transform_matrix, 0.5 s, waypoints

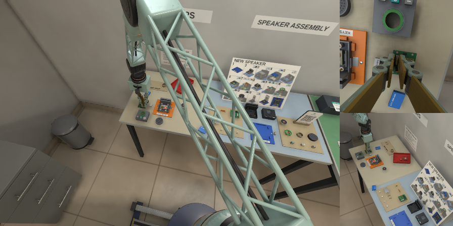R 699 567 27, 0 0 -100, -1 100 0, 11. Base. Camera 51 227 901, 57 13 -81, 23 -97 0
matrix: -1.000 -0.006 0.001 0.699 -0.006 1.000 0.000 0.567 -0.001 0.000 -1.000 0.027; gripper: 0.011
base: 0.000 0.000 0.000

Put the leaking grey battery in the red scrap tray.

matrix: -1.000 -0.006 0.002 0.699 -0.006 1.000 0.000 0.567 -0.002 0.000 -1.000 0.046
